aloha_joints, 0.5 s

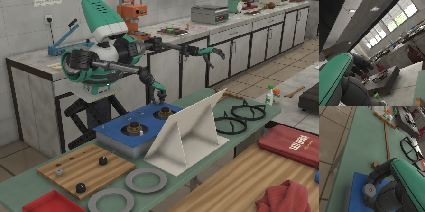R joints 128 31 -118 110 109 -33 -2, 459 37 90, 0 0 -100, 33 94 0, 20, tips 14 28 124, 24 64 125, 6 63 125, -10 43 55, -22 42 51. L joints 120 103 -104 122 14 -48 76, 545 514 226, 63 31 -71, -63 -33 -71, 73, tips 15 -3 125, 21 -91 126, 4 -91 125, -12 -91 122, -27 -91 108. Torso joints 188. Base. Camera 1688 -1382 872, -60 70 -40, 76 65 0
[2.086, 1.804, -1.821, 2.130, 0.244, -0.830, 1.329, 0.76, 0.015, -0.003, 0.125, 0.021, -0.091, 0.126, 0.004, -0.091, 0.125, -0.012, -0.091, 0.122, -0.027, -0.091, 0.108, 2.237, 0.548, -2.065, 1.924, 1.903, -0.580, -0.027, 0.21, 0.014, 0.028, 0.124, 0.024, 0.064, 0.125, 0.006, 0.063, 0.125, -0.010, 0.043, 0.055, -0.022, 0.042, 0.051, 0.188, 0.000, 0.000, 0.000]

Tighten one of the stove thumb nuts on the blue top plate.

[2.086, 1.804, -1.821, 2.131, 0.244, -0.832, 1.329, 0.76, 0.015, -0.003, 0.125, 0.021, -0.091, 0.126, 0.004, -0.091, 0.126, -0.013, -0.091, 0.122, -0.027, -0.093, 0.107, 2.432, 0.406, -2.187, 2.080, 1.301, -0.675, 1.244, 0.05, 0.016, 0.043, 0.120, 0.022, 0.055, 0.123, 0.006, 0.056, 0.123, -0.010, 0.043, 0.055, -0.021, 0.041, 0.051, 0.188, 0.000, 0.000, 0.000]
